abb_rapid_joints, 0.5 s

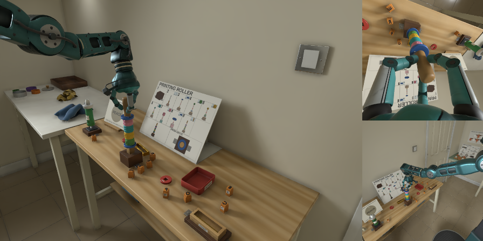R joints -31 56 34 -20 -99 -59, 578 294 1036, 5 31 -95, 0 95 31, 22, tips 0 -19 151, 17 10 152, -17 10 152. Torso joints 837. Base. Camera 348 -519 1351, 46 79 -41, 87 -50 2
MoveAbsJ [-30.8,56.4,33.9,-20.2,-99.4,-59.5], vmax, fine, tool0;
g_MoveTo 21.9;
Set_thumb [0.0,-19.1,151.2];
Set_index [16.5,9.5,151.8];
Set_middle [-16.9,9.8,151.6];
Set_torso [836.6];
Set_base [0.0,0.0,0.0];

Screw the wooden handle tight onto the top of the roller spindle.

MoveAbsJ [-30.8,56.5,33.6,0.7,-110.5,2.5], vmax, fine, tool0;
g_MoveTo 7.0;
Set_thumb [0.0,-11.3,148.2];
Set_index [3.6,2.6,145.9];
Set_middle [-4.1,2.9,144.7];
